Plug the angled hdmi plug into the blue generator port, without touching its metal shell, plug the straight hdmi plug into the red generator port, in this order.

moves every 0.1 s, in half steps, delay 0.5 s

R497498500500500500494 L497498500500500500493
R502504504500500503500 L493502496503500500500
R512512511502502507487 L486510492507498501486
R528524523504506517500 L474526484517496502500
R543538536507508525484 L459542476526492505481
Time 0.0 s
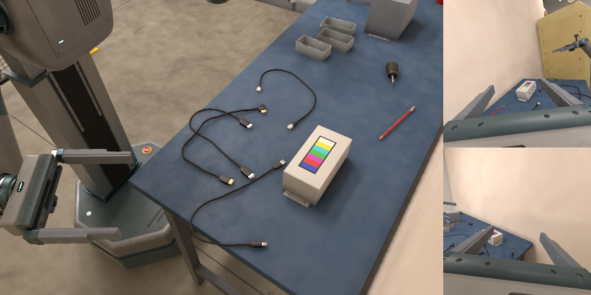C550 R452617326600507500500507400128e353680366 L557618466497507400400509503127e486646562

R556550549507512534500 L446558470536490506500
R568562557509514541483 L436570463543488507481
R572568563509516546500e595494494 L429578459547486508500
R572570566511516548483e612490497 L426582459550486508480
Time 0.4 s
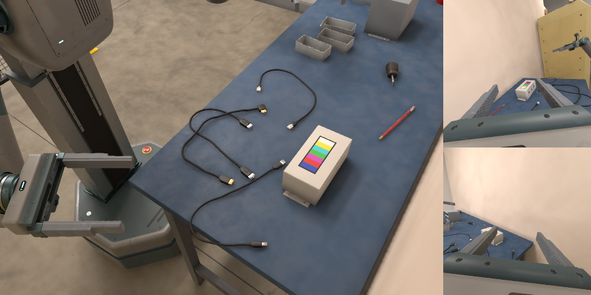C550 R454619327599510499499508400109e354681366 L556619465498510401400508503107e486646563

R568572568512516549500e616486498 L423586459550486508500
R564572569511516550484e601476481 L422588461550486508492
R558572570511516550500e585466461 L420590460550486508500e531472493
R551572569511516550500e575456444 L419592461550486508496e537494469
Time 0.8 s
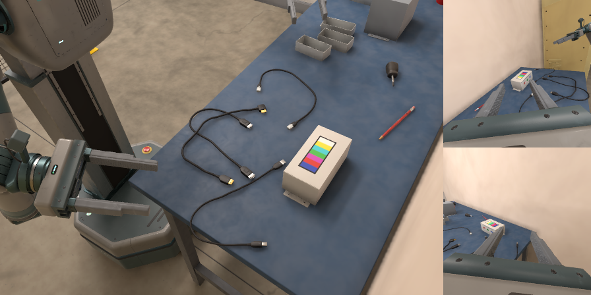C550 R464628335595530494490511401076e363680365 L548629460503530405400504498069e483641571

R544574567511516550500e574450440 L419596461551486509500
R538574568511516550495e577446443 L421600462551486509500
R533574571511516550500e580442446 L425598464549486509500
R529574572511516550500e576424423 L429592468544488508497
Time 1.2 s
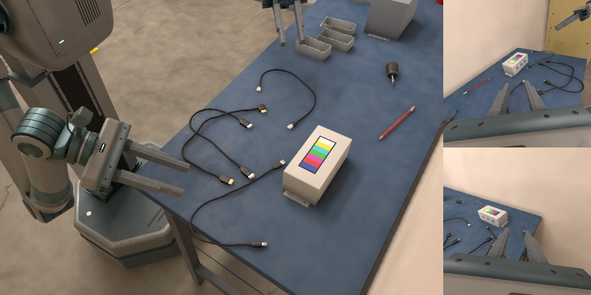C550 R475639346584554488478513403043e379677363 L536643453508554417400501491040e485633576

R522572574512516549500e571400399 L441576473536490506500
R514574570512516549496e573384393 L452556478529492504500
R506572565511516548500e571388413 L467536486520494502500
R501566558510514545500e571406443
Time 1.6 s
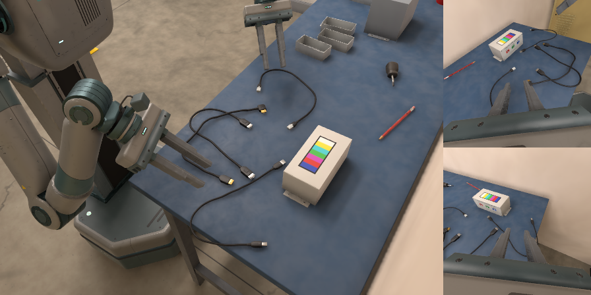C550 R482652358562577485465510407038e391670355 L523661446510577437401499483033e491637567

R498552550510512536500e561430469
R497538538508508527500e546452485
R497524527506506517500e529472494
R498512514505502510500
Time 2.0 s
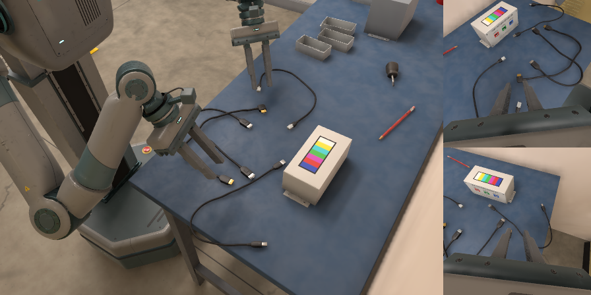C550 R485662368543589484456505410034e402655341 L516669443511585449402500479033e494643555

hold
hold
hold
hold
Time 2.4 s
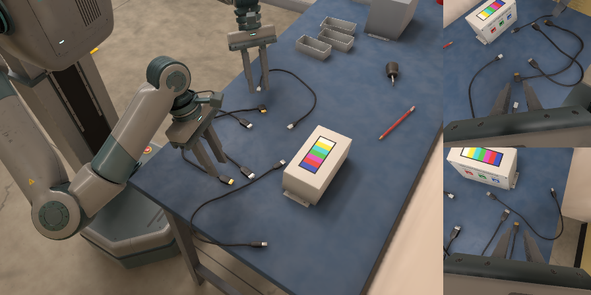C550 R485670374526595485450500413034e410645337 L516671443511586451402500479033e495644554

hold
hold
R496498502 L496498499
hold
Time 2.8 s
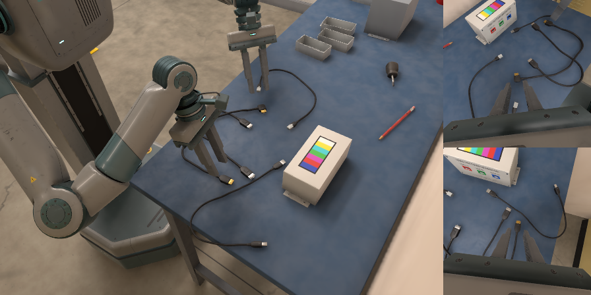C550 R486670375524596486450500413034e411645337 L515670443511586451402500479033e495644554

hold
hold
hold
R497498500
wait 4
R500508497e497494494 L498506493500502500500
R504520496500502500500e494492489 L500516489
R507534493e492484482 L502530480
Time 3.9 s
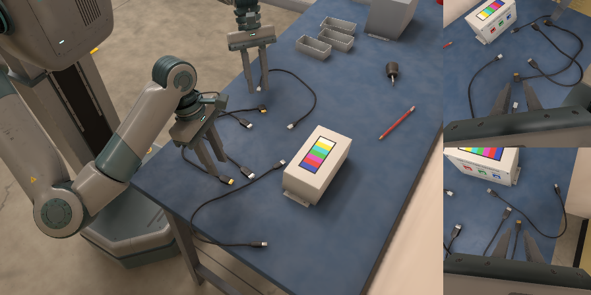C550 R485670375524596486450500413034e411645337 L515671443511586451402500479033e495644554

R508542491500504500500e492480476 L502536477500502500500
R508540491e492480476 L502536477
R507534493e495482479 L502530480
R505526494e495484482 L499524483
R503522494e495484485 L501518487
R501514496e497488489 L500512492
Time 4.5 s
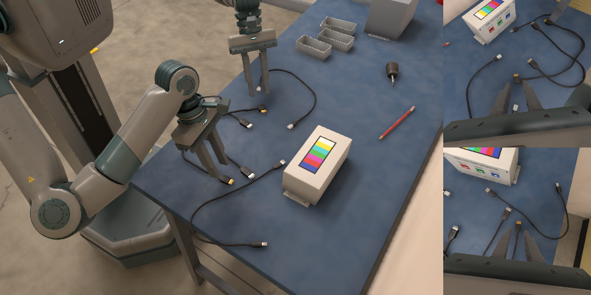C550 R487675374523596486449500414034e410643335 L516675440510586451402500480033e494646552

hold
hold
R499498501501500499466 L497498500499500499467
L497498500
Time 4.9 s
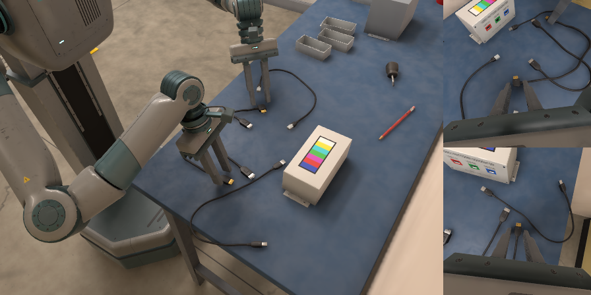C550 R488680373523596486448500414034e410640332 L516679438510586451402500480033e493648549

R497498500
hold
hold
hold
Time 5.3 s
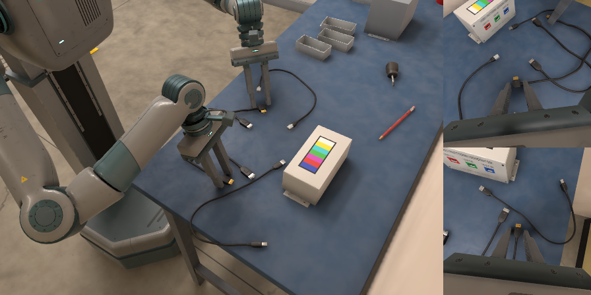C550 R488681373524596486448500414026e409639331 L516680437510586451402500480022e493649549

L500492500500504500523
L503486500500508500532
L508484497500514500500
L514486491500518500500
L515494487500516500500
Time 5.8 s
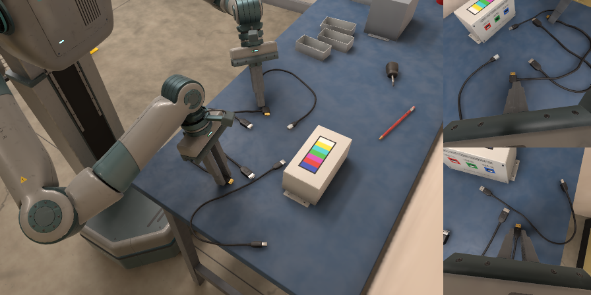C550 R488681373524596486448501414019e409639331 L516680437510586450402500480000e492649549

L512500484500514500500
L506508484
L504512487
L500510492
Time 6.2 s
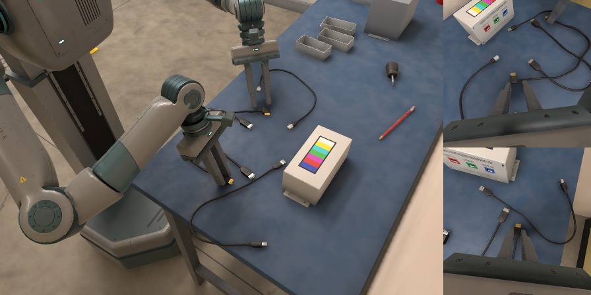C550 R488681373524596486448500414019e409639331 L517678437507586450401500486032e494647549

hold
hold
hold
hold
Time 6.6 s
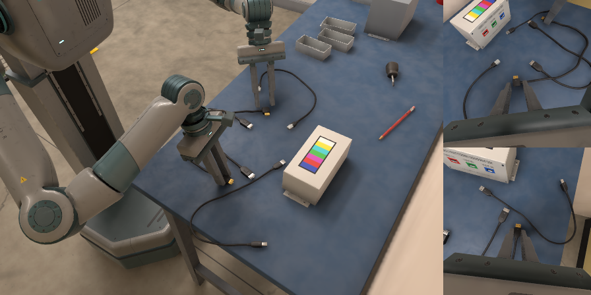C550 R488681373524596486448500414019e409639331 L519679435504586449400500492032e496647547

L497498500501498499500
L497500500501498499468
hold
hold
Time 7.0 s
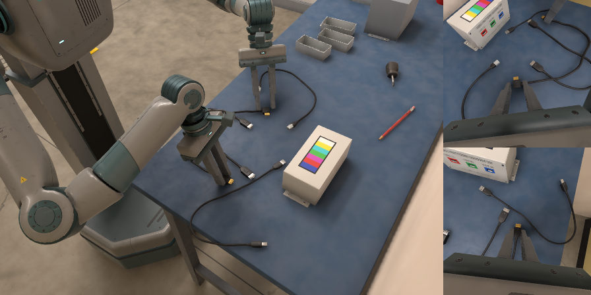C550 R488681373524596486448500414019e409639331 L519680434504586449400500492032e496647546

hold
hold
hold
R499486499e508478488 L497486494501498501500
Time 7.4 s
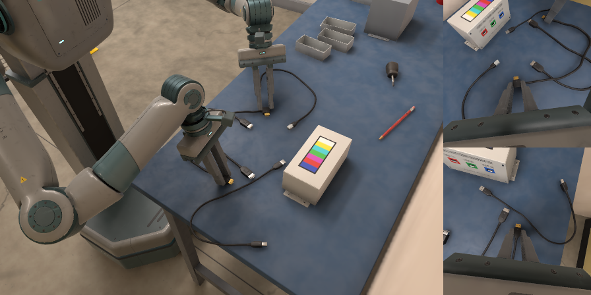C550 R488681373524596486448500414019e409639331 L519680434505586450400500491021e496647546

R498470493499498499500e512456475 L497472489501496501500
R498446485497496497500e514424456 L496448475500492500500
R496428475497492494500e505416447 L495434461500486500500
R495424461497484489500e480424441 L493440439500474500500
R493430445494474483500 L492456422500464500500
R493442434492468479500 L492476408500456497500
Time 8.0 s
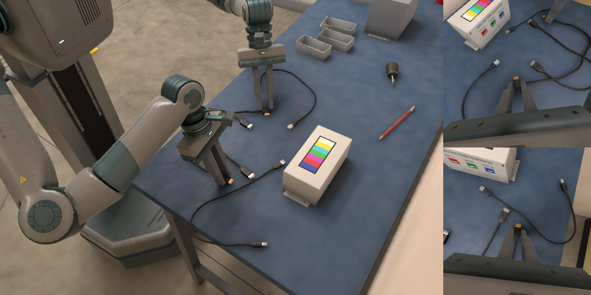C550 R488679373524596486449500414019e410637330 L519678433505587450401500490021e496647545

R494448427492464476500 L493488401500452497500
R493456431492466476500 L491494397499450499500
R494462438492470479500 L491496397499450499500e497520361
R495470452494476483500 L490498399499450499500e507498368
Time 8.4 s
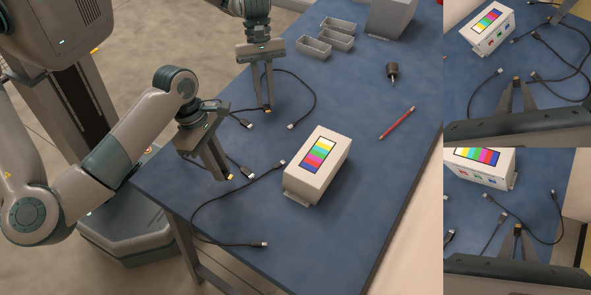C550 R488668367531594486457501410019e408626321 L519670424511587451403500477021e500648535

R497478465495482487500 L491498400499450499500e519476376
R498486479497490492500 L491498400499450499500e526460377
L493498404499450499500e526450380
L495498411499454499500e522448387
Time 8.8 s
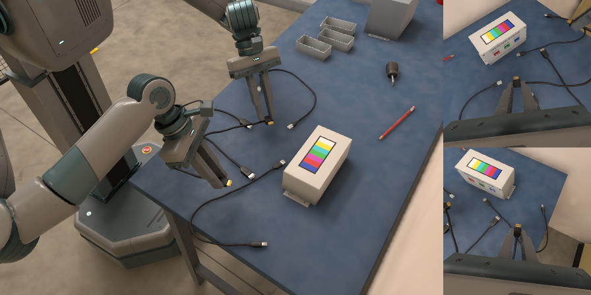C550 R487662357543589488471501404019e395620312 L518670411522587455410500455021e500653514

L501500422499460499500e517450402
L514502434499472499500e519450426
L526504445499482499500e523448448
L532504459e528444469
